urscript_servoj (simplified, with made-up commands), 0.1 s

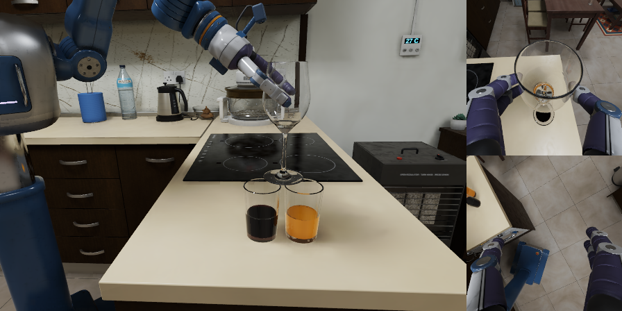R joints 172 7 97 8 -54 66, 570 -214 1290, 35 21 -91, 33 -94 -9, 126, tips 0 -75 146, 12 74 147, -12 74 147. L joints 154 12 106 87 31 17, 655 387 1173, 60 46 -66, 61 -79 0, 71, tips 0 47 146, 12 -41 147, -12 -42 147. Torso joints 792. Camera 962 5 1222, -72 62 -31, 66 75 -2
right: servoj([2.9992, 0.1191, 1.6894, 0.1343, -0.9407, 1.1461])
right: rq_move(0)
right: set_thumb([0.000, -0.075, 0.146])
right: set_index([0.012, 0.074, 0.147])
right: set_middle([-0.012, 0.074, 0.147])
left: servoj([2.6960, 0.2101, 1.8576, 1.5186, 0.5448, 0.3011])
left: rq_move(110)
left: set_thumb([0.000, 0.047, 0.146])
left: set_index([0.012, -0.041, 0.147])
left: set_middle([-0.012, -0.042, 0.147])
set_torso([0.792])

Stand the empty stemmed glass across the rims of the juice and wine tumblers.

right: servoj([3.0000, 0.1204, 1.6906, 0.1332, -0.9402, 1.1462])
left: servoj([2.6808, 0.2162, 1.8675, 1.4698, 0.5460, 0.3499])
left: rq_move(140)
left: set_thumb([0.000, 0.034, 0.145])
left: set_index([0.012, -0.030, 0.146])
left: set_middle([-0.012, -0.030, 0.146])
